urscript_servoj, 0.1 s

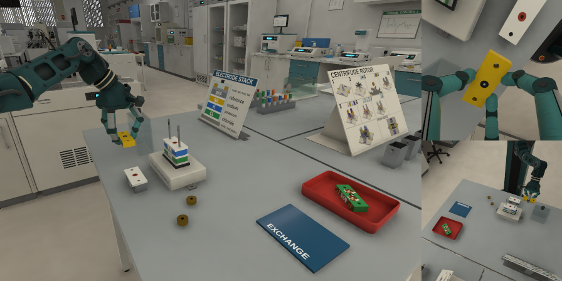R joints -47 14 92 -27 -76 -137, 408 282 104, 0 1 -100, -100 -6 0, 36, tips 0 -34 152, 20 11 150, -20 11 150. Torso joints 835. Base. Camera 328 -419 385, 44 80 -41, 88 -48 0
servoj([-0.8169, 0.2442, 1.6079, -0.4646, -1.3277, -2.3906])
rq_move(192)
set_thumb([0.000, -0.034, 0.152])
set_index([0.020, 0.011, 0.150])
set_middle([-0.020, 0.011, 0.150])
set_torso([0.835])
set_base([0.000, 0.000, 0.0000])

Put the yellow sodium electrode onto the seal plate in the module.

servoj([-0.7143, 0.2852, 1.6932, -0.3997, -1.4064, -2.5361])
rq_move(218)
set_thumb([0.000, -0.019, 0.148])
set_index([0.011, 0.006, 0.146])
set_middle([-0.012, 0.006, 0.146])
set_base([0.000, 0.000, 0.0002])
